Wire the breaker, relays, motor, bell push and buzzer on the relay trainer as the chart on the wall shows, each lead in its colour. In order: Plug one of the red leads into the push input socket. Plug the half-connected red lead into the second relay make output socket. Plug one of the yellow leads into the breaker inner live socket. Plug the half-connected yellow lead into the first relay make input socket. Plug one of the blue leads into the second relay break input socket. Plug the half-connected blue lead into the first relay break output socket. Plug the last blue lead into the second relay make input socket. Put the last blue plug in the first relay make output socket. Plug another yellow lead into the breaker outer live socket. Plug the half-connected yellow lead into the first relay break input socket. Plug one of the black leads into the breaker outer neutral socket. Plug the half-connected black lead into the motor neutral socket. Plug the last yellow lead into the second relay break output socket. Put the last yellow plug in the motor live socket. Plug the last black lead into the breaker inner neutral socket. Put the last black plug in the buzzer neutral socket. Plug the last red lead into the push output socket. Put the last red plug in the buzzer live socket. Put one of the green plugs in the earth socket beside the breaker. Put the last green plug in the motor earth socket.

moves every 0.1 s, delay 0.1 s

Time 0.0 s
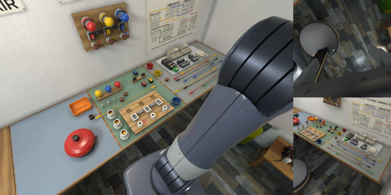C551 R606605331500600500592500539110e538528285 E477551

hold
B501498500
B503494498
B506487496
B509480494
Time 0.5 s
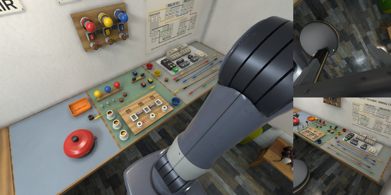C551 R607605331500600500592500539110e538528285 E477551

B511473493
B513468492
B516462490
B519457488
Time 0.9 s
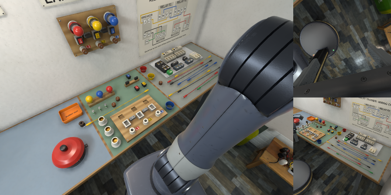C551 R606605331500600500592500539110e537528284 E477551

B521452487
B522448486
B523444484
B525441484
